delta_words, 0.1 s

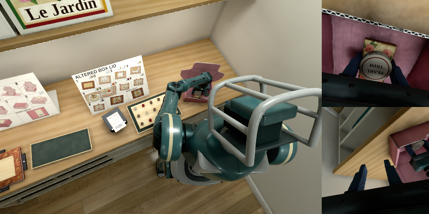R 557 928 455, -10 81 58, -99 -14 4, 40. L 374 1045 581, 0 100 0, -100 0 4, 57. Base. Camera 1063, 9 91 40, 100 -9 0

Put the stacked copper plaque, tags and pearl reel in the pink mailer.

R right 0 L down 2 tipaway 0 close 8 B500500500
